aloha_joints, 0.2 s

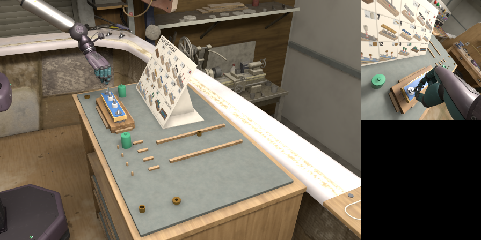R joints -18 28 -33 102 -25 33 72, 552 -143 139, -1 1 -100, 49 -87 -1, 4, tips 15 34 124, 16 62 125, 7 45 63, -10 41 57, -22 41 51. Torso joints 706. Base. Camera 276 -1570 792, 36 78 -52, 91 -42 0
[-0.322, 0.494, -0.570, 1.785, -0.445, 0.570, 1.252, 0.04, 0.015, 0.034, 0.124, 0.016, 0.062, 0.125, 0.007, 0.045, 0.063, -0.010, 0.041, 0.057, -0.022, 0.041, 0.051, 0.706, 0.000, 0.000, 0.000]

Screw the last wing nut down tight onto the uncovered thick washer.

[0.084, 0.409, -0.294, 1.804, -0.339, 0.358, 0.683, 0.00, 0.016, 0.044, 0.121, 0.017, 0.051, 0.122, 0.007, 0.045, 0.063, -0.010, 0.043, 0.056, -0.021, 0.041, 0.051, 0.706, 0.000, 0.000, 0.000]
